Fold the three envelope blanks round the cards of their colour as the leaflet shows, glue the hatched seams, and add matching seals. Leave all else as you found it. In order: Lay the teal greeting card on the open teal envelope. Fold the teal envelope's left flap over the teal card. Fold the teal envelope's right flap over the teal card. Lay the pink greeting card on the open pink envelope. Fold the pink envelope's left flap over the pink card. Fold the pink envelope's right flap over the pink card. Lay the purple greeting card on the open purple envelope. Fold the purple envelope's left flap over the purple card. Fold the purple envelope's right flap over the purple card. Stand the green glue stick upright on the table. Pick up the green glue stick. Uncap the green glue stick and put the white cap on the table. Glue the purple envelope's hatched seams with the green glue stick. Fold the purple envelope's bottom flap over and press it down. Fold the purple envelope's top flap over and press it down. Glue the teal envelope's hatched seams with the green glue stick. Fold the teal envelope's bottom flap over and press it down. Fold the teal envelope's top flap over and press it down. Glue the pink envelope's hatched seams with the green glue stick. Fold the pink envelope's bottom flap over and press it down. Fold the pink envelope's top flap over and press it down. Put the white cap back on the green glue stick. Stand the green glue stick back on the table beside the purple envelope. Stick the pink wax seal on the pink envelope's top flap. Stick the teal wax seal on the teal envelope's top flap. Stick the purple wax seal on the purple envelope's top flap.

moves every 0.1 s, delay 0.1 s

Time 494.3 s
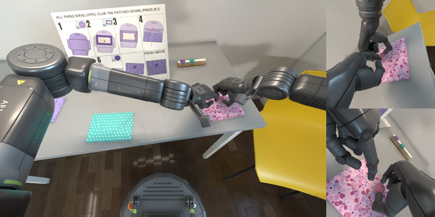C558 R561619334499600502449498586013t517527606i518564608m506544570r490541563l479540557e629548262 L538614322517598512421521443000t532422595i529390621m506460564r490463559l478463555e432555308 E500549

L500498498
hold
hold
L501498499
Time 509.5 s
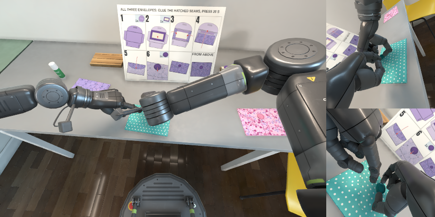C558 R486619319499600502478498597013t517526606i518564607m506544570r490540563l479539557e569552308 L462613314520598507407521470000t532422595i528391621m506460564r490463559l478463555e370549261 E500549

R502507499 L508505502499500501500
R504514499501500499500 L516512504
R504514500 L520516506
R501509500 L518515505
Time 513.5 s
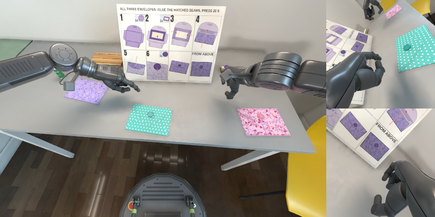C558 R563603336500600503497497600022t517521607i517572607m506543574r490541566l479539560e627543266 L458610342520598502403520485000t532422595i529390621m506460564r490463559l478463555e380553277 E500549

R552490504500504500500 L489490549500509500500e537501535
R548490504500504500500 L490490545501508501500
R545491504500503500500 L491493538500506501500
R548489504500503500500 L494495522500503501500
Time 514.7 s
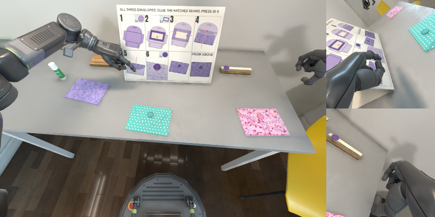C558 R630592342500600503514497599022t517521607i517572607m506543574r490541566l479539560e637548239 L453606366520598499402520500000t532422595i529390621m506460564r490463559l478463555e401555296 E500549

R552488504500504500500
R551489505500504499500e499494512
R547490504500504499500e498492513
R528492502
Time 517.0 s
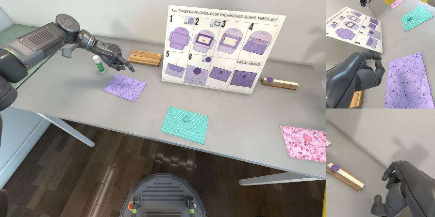C558 R657585345501600503521496598022t517521607i517572607m506543574r490541566l479539560e636545243 L452607366520598499402520500000t532422595i529390621m506460564r490463559l478463555e401555296 E500549

B504523525
hold
hold
hold
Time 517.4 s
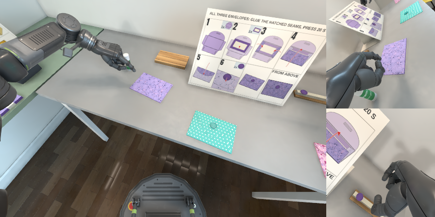C558 R658585345502600503521496598022t517521607i517572607m506543574r490541566l479539560e638545243 L454606366521598499402521500000t532422595i529390621m506460564r490463559l478463555e403555296 E500549

hold
L496501500500500499500
hold
hold
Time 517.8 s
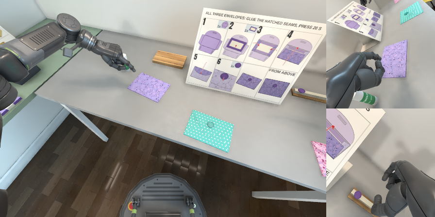C558 R657586345501600503521496598022t517521607i517572607m506543574r490541566l479539560e635546244 L453606366520598499402520500000t532422595i529390621m506460564r490463559l478463555e401555296 E500549

L500498499
hold
hold
R498516500
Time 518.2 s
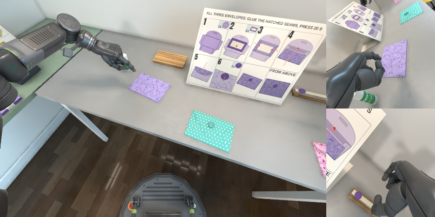C558 R657586345501600504521496598022t517521607i517572607m506543574r490541566l479539560e635546244 L453606366520598499402520500000t532422595i529390621m506460564r490463559l478463555e401555296 E500549

R497535501
R498545501500499500500
R498543501
R498543500
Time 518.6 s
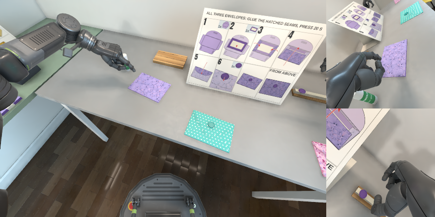C558 R657599346501600503520497598022t517521607i517572607m506543574r490541566l479539560e636548244 L453606366520598499402520500000t532422595i529390621m506460564r490463559l478463555e401555296 E500549

R498539500
R499524499
hold
hold
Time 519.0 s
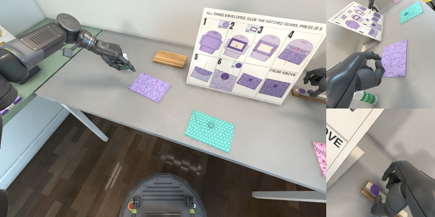C558 R657615346501600503520497598022t517521607i517572607m506543574r490541566l479539560e635550246 L453606366520598499402520500000t532422595i529390621m506460564r490463559l478463555e401555296 E500549

hold
hold
hold
R499506500
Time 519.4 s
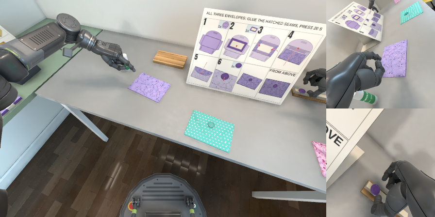C558 R657615346501600504520496598022t517521607i517572607m506543574r490541566l479539560e635551246 L453606366520598499402520500000t532422595i529390621m506460564r490463559l478463555e401555296 E500549

R498512501
R498512500
R499508500
R500503499
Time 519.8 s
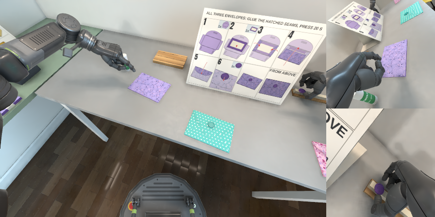C558 R656620347501600503520496598022t517521607i517572607m506543574r490541566l479539560e635551247 L453606366520598499402520500000t532422595i529390621m506460564r490463559l478463555e401555296 E500549

hold
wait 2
Rt500503500i500498501
Rt500505500i500495501
hold
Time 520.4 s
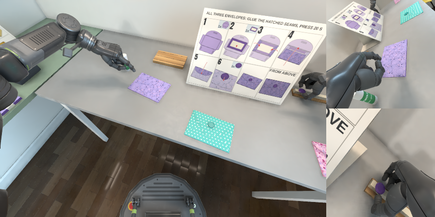C558 R657621347501600504520496598020t517522607i517571608m506543574r490541566l479539560e635552248 L453606366520598499402520500000t532422595i529390621m506460564r490463559l478463555e401555296 E500549

Ri501495500
Rt500497499i501494499
hold
Ri501495500
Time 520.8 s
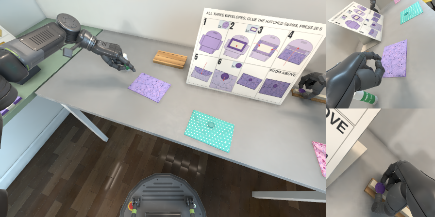C558 R657621347501600504520496598015t517524606i518565608m506543574r490541566l479539560e635552248 L453606366520598499402520500000t532422595i529390621m506460564r490463559l478463555e401555296 E500549

Rt500501500i500499500
Ri500499499m500500498r500500498l500500499
Rm500500497r500500497l500500498
Rt500501500i500498499
Rt500501500m500500498r500500498l501500498
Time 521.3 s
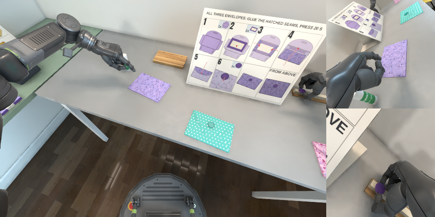C558 R657621347501600504520496598015t517524606i518563607m506543573r490541565l478539559e635552248 L453606366520598499402520500000t532422595i529390621m506460564r490463559l478463555e401555296 E500549

hold
Rm500500499
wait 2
R499493499
R498485498
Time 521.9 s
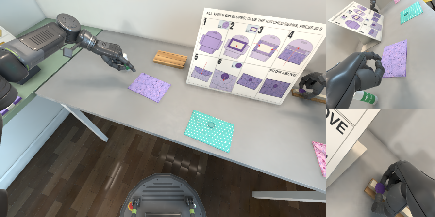C558 R657620347501600503520496598014t517525606i518563608m506543571r490540563l479539557e635552248 L453606366520598499402520500000t532422595i529390621m506460564r490463559l478463555e401555296 E500549

R493475495t500501500
R485468491
R472470483i500498500
R462474477500499500500
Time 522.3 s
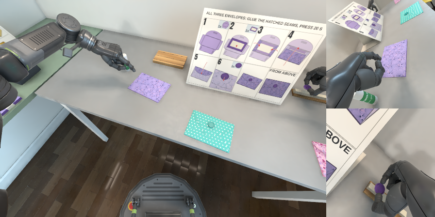C558 R652610344501600504520496598013t517525607i518563607m506543570r490540563l479539557e636550243 L453606366520598499402520500000t532422595i529390621m506460564r490463559l478463555e401555296 E500549

R458476474
R456476473
R456476473499499501500
R456477473
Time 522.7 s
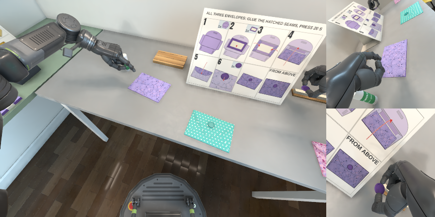C558 R634600333501600504519496598013t517525607i518562608m506543570r490540563l479539557e637551230 L453606366520598499402520500000t532422595i529390621m506460564r490463559l478463555e401555296 E500549

R456477473e500505485
R455478475499499500500e500505490
R453484483e500501501
R451491492499498501500
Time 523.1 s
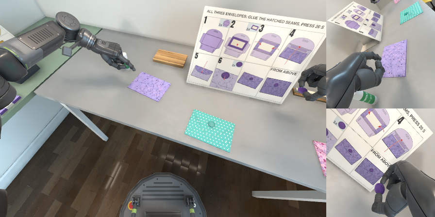C559 R616590322501600504519496598013t517525607i518562608m506543570r490540563l479539557e637552222 L453605366520598499402520500000t532422595i529390621m506460564r490463559l478463555e401555296 E500549

R449500504
R448508512e499489539
R448511516499499500500e497487546
R449511517500498500500e493486549
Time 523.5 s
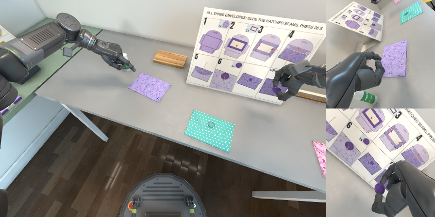C558 R594593325501600503517497598013t517525607i518562608m506543570r490540563l479539557e637550233 L453606367520598499402520500000t532422595i529390621m506460564r490463559l478463555e401555297 E500549

R449511516500498500500e488487551
R450510516
R450511516500499500500
R449511516
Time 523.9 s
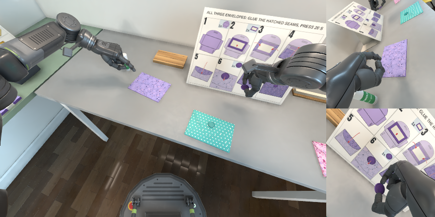C558 R573597332501600502515498599013t517525607i518562608m506543570r490540563l479539557e633544255 L453606366520598499402520500000t532422595i529390621m506460564r490463559l478463555e401555296 E500549

R449511516500499501500
R449511517500498501500e467497548
R450511516e462499546
R450510516e459501543
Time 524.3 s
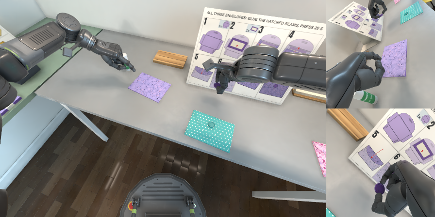C558 R551603340500600502513498599013t517525607i518562608m506543570r490540563l479539557e620543276 L453606366520598499402520500000t532422595i529390621m506460564r490463559l478463555e401555296 E500549

R449511516500499500500e457504540
R449511517e455506536
R451512516500499500500e455508531
R450510516501498500500e454508527
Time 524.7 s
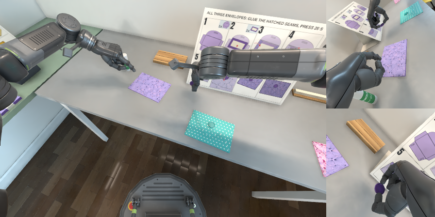C558 R529608348500600501512499599013t517525607i518562608m506543570r490540563l479539557e602544294 L453606366520598499402520500000t532422595i529390621m506460564r490463559l478463555e401555296 E500549

R450511516e453509523
R451510517501499501500e451510520
R451510516e451511516
R451511516500499500500e451512512 L503501498
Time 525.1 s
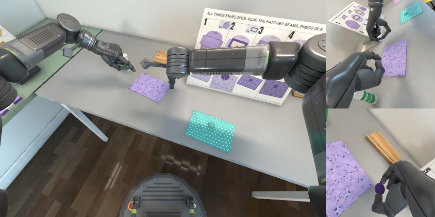C558 R508614355500600501510499599013t517525607i518562608m506543570r490540563l479539557e582547304 L453606366520598499402520500000t532422595i529390621m506460564r490463559l478463555e401555296 E500549

R451511517500498500500e448512509 L517512497
R454511515e451513505 L529525496501499500500
R472506509 L523519497
L509505498
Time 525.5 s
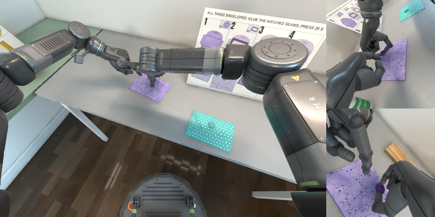C558 R487619362501600500508500600013t517525607i518562608m506543570r490540563l479539557e560552308 L461613365520598500402520499000t532422595i529390621m506460564r490463559l478463555e403557296 E500549

R502498500
hold
hold
R501499500
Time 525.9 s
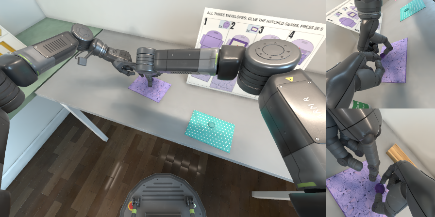C558 R487619362500600501508499600013t517525607i518562608m506543570r490540563l479539557e557553308 L461613365520598501402520499000t532422595i529390621m506460564r490463559l478463555e403558297 E500549

R502499500
R503499500
hold
L501499499
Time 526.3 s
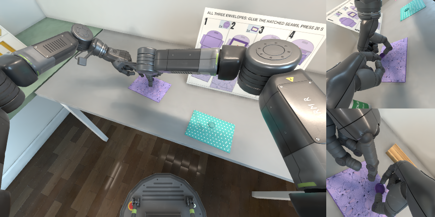C558 R487619363500600501508499600013t517525607i518562608m506543570r490540563l479539557e558553308 L461613365521598500402521499000t532422595i529390621m506460564r490463559l478463555e403558297 E500549

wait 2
R501507498501500500500 L510505499
R501514497 L518512499
R501515497 L522516499
R501508499 L520514499500500499500
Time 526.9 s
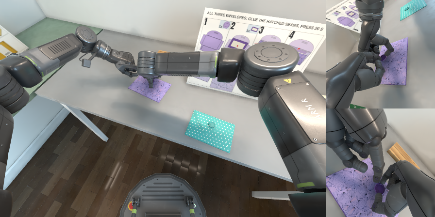C558 R487622362501600502508498600013t517525607i518562608m506543570r490540563l479539557e558555308 L465616365521598500402521499000t532422595i529390621m506460564r490463559l478463555e405560298 E500549

L514511499
L507510498
L504509499
L503509499
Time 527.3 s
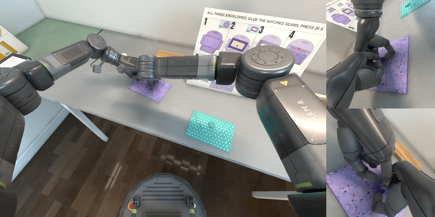C558 R487624362500600502508498600013t517525607i518562608m506543570r490540563l479539557e557557308 L471622365521598500402521499000t532422595i529390621m506460564r490463559l478463555e409564299 E500549

hold
L502502499i500501500
hold
Li499502501
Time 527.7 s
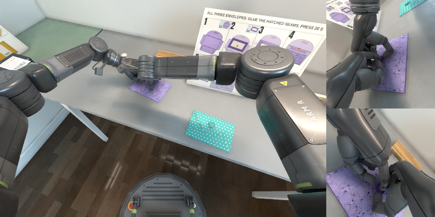C558 R487624362500600502508498600013t517525607i518562608m506543570r490540563l479539557e557557308 L471624366522597500403522499000t532422595i529389621m506460564r490463559l478463555e410565299 E500549

hold
Ri500499500 Li499502501
Rt500499500i500501500 Li499502501
Rt500498500i500502500
Rt500497500i500503500 Li499502501
R501499500t500497500i500503500
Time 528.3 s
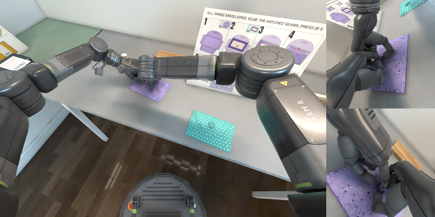C558 R487624362500600502508498600014t517524606i518563608m506543570r490540563l479539557e558557308 L471624366523597500403523499000t532422595i529390621m506460564r490463559l478463555e410566299 E500549

Rt499494501i499508500m500500501r500500501 Li499502501
Rt499494500i498510500m500500502r500500502l500500502
Rt498496500i498510499m500500503 Li499503501
Rt500498500i500503500r500500502
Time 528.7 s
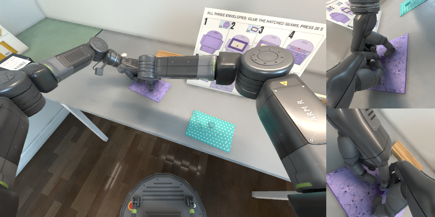C558 R487624362500600502508498600023t516519607i517570608m506543571r490540564l479539557e557557308 L472624366523597500403523499000t532422595i529390621m506460564r490463559l478463555e410566299 E500549

R501498499t501501500i500499500m500500502r500500502l500500501
R502488499t501501500i500498500r500500501
R504478497t500502500m500500499r500500499l500500499
R516473491t500502500i500499500m500500497r500500498l500500498e521481499 L500501499500500502500
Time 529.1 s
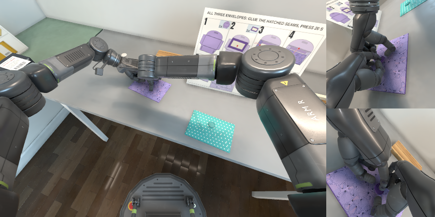C558 R487623362500600502508498600025t516518606i516573608m506543574r490540566l479539559e558556308 L472624366523597500403523499000t532422595i529390621m506460564r490463559l478463555e410566299 E500549

R529475483500499500500m500500501r500500501l500500501e534480497
R538477479i500498500m500500501r500500501l500500501e543483494
R542480477499498500500m500501500r500500499l501500500e546486491
R543481476i500499500m500500501r500500501l501500500e546487488
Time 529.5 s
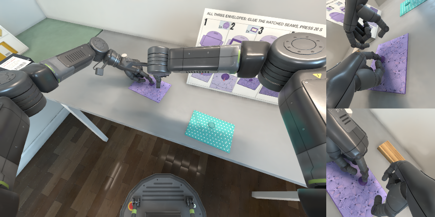C558 R498613356500600503507497600023t516520606i517572608m506543574r490540566l478539559e571548307 L472625366522598500402522499000t532422595i529390621m506460564r490463559l478463555e410566299 E500549

R542480476499499500500t501501500i500501500m500500501r500500501e546487484 L499499499
R543480476499499500500l500500501e545488481 L491490498
R543480476t500501500e544488477 L483479497500499501500e486484496
R542481475499498500500e543490474 L479472491499493501500i501500500
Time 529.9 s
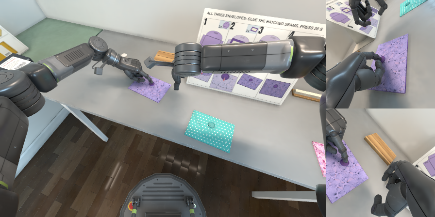C558 R516604346500600502505498600022t517521606i517572608m506543574r490540566l479539559e591543300 L470623365522598500402522499000t532422595i528392622m506460564r490463559l478463555e409565299 E500549

R542480475e543491470 L479471485499487502500i501498499
R542481476e540492468 L482477480498484502500
R542482476499499500500 L485482479498482502500
R543481477499498500500 L487484479498481502500
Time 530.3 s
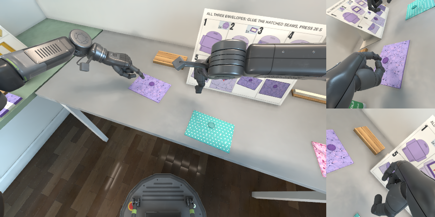C558 R534597336500600502504498600021t517522606i517572608m506543574r490540566l479539559e609539288 L461613361519598502403519483000t532422595i529391621m506460564r490463559l478463555e394555291 E500549

R542481477 L488484479498481502500
R542481476499499499500 L487484478498481502500
R542481476499499499500 L487484478498481502500
R541481476 L487484479497481501500
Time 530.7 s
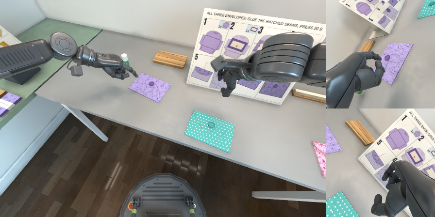C558 R552588326500600501502499600021t516522606i517572608m506543574r490540566l479539559e625539269 L455606352515599504412515456000t532422595i529390621m506460564r490463559l478463555e382546279 E500549

R539482478500499500500 L487484479497481501500
R524489486 L487485479497481502500e488478477
R508495495 L487485479498481502500
L486485480498480502500e488493476
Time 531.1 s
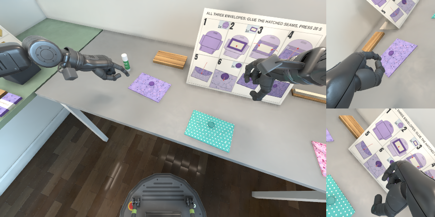C558 R567582318499600501500499600021t516522606i517572608m506543574r490540566l479539559e634542250 L449600343512599504427512432000t532422595i529390621m506460564r490463559l478463555e375537269 E500549

L486485480497481502500e489501478
L486485480497481502500
L487484479498481502500
L488484479498481502500
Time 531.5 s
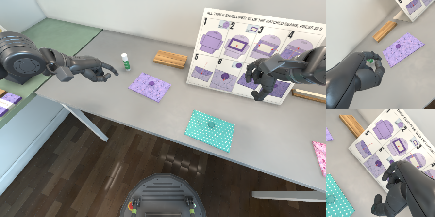C558 R568582318500600501500499600021t516522606i517572608m506543574r490540566l479539559e634542250 L443593334508600504449507414000t532422595i529390621m506460564r490463559l478463555e370536258 E500549

L487484480497481503500
L487484480497480503500
L487485480497481502500
L487485479497481502500
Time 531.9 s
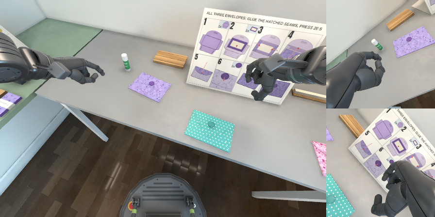C558 R567582318500600501500499600021t516522606i517572608m506543574r490540566l479539559e634542250 L437587326503600503476503403000t532422595i529390621m506460564r490463559l478463555e367536252 E500549

L488486480497482502500
L493491488498489502500
L497497495
L500499499
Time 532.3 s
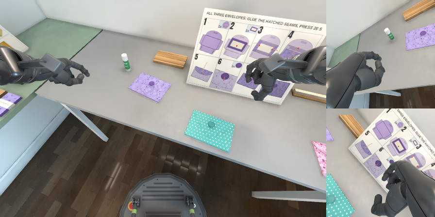C558 R567582318500600501500499600021t516522606i517572608m506543574r490540566l479539559e634542250 L432581318501600501500501400000t532422595i529390621m506460564r490463559l478463555e366536248 E500549

hold
L500499500500500500500
hold
hold
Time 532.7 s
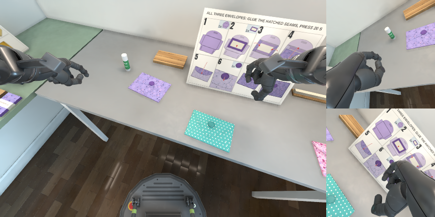C558 R567582318500600501500499600021t516522606i517572608m506543574r490540566l479539559e634542250 L432581318500600500500500400000t532422595i529390621m506460564r490463559l478463555e366536248 E500549

R499499499
hold
hold
hold
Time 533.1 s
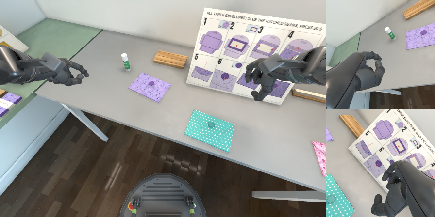C558 R567582318500600501500499600021t516522606i517572608m506543574r490540566l479539559e634542250 L432581318500600500500500400000t532422595i529390621m506460564r490463559l478463555e366536248 E500549

hold
hold
hold
hold
